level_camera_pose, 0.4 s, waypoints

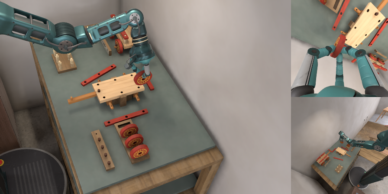R 53 970 969, 6 99 11, -42 -7 91, 12, tips 0 -21 153, 9 5 151, -10 6 150. Base. Camera 2040, 5 76 65, 100 -7 0
R513742492506599511458493591012t500500500i500500500m500500500 B500500500

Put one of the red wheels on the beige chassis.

R513745492505599511458493591000t500515493i498491497m499493499
